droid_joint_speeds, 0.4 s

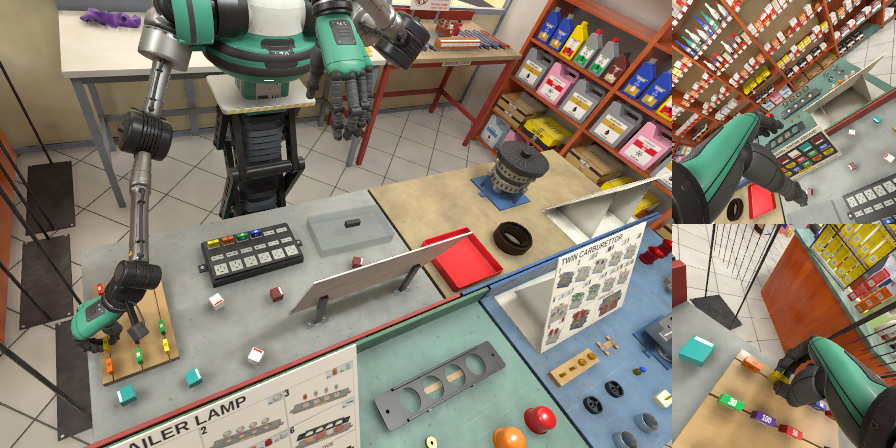R joints 33 27 -11 46 -9 -76 87, 499 -531 43, -1 0 -100, -1 -100 0, 5, tips 15 35 124, 23 56 125, 7 55 126, -10 41 65, -22 39 58. L joints 97 0 -59 76 52 -108 61, 490 -85 554, 0 0 -100, -100 0 0, 96, tips 15 12 123, 21 -106 124, 4 -106 125, -13 -107 122, -28 -104 102. Torso joints 441. Base. Camera 940 -365 871, -52 43 -74, 45 87 19

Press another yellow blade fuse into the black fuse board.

[-0.57, 0.19, 0.04, 1.30, 0.21, -0.56, -0.22, 1.00, 0.001, 0.006, -0.003, 0.000, -0.008, -0.003, -0.001, -0.003, -0.002, 0.000, 0.000, -0.007, 0.001, 0.002, -0.006, 0.00, 0.00, 0.00, 0.00, 0.00, 0.00, 0.00, 0.00, 0.000, 0.000, 0.000, 0.000, 0.000, 0.000, 0.000, 0.000, 0.000, 0.000, 0.000, 0.000, 0.000, 0.000, 0.000, -0.001, 0.000, 0.000, 0.000]
